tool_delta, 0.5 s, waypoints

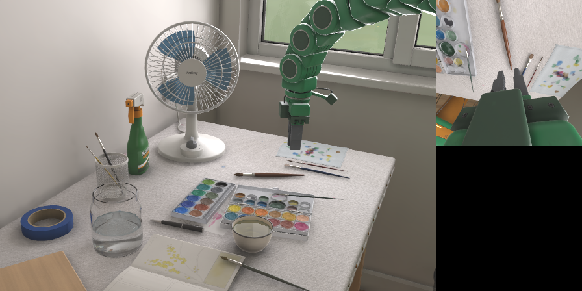R 220 529 1288, 0 100 0, -5 0 100, 22. Camera 1381, 1 39 92, 100 -3 0

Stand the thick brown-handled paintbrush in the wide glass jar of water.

R497503581
